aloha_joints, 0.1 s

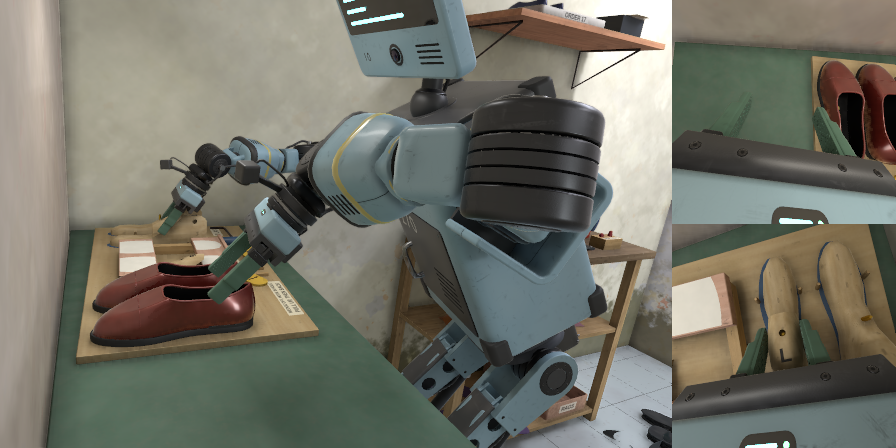R joints 94 59 -67 96 -118 61 26, 636 -356 59, 55 10 -83, 20 -98 1, 40. L joints 147 58 -116 139 -125 74 90, 489 236 167, 66 2 -75, 4 -100 0, 78. Torso joints 371. Base. Camera 485 849 423, -23 -94 -26, -97 21 11
[2.568, 1.007, -2.024, 2.425, -2.181, 1.285, 1.577, 0.71, 1.637, 1.035, -1.169, 1.678, -2.056, 1.059, 0.457, 0.36, 0.371, 0.000, 0.000, 0.000]

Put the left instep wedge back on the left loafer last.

[2.568, 1.007, -2.024, 2.425, -2.181, 1.285, 1.577, 0.71, 1.636, 1.035, -1.169, 1.681, -2.058, 1.060, 0.460, 0.50, 0.371, 0.000, 0.000, 0.000]
